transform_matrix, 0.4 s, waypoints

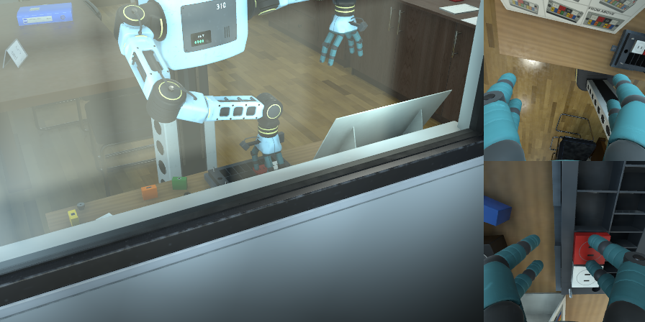R 370 17 58, -3 0 -100, -99 16 3, 57, tips 19 -37 131, 19 36 130, -19 36 130, -19 -37 131. L 321 360 337, 0 0 -100, 0 -100 0, 112, tips 19 66 131, 19 -66 131, -19 -66 131, -19 66 131. Base. Camera 1538 -896 966, -71 49 -51, 59 81 -3
right matrix: -0.159 -0.987 -0.031 0.370 -0.987 0.159 0.004 0.017 0.000 0.031 -1.000 0.058; gripper: 0.057; thumb: 0.019 -0.037 0.131; index: 0.019 0.036 0.130; middle: -0.019 0.036 0.130; ring: -0.019 -0.037 0.131
left matrix: 1.000 -0.001 0.000 0.321 -0.001 -1.000 -0.002 0.360 0.000 0.002 -1.000 0.337; gripper: 0.112; thumb: 0.019 0.066 0.131; index: 0.019 -0.066 0.131; middle: -0.019 -0.066 0.131; ring: -0.019 0.066 0.131
base: 0.000 0.000 0.000

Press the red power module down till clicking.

right matrix: -0.164 -0.986 -0.002 0.376 -0.986 0.164 -0.003 0.016 0.003 0.002 -1.000 0.068; gripper: 0.069; thumb: 0.019 -0.042 0.131; index: 0.019 0.044 0.132; middle: -0.019 0.044 0.132; ring: -0.019 -0.042 0.131
left matrix: 1.000 -0.001 0.000 0.323 -0.001 -1.000 -0.002 0.361 0.000 0.002 -1.000 0.337
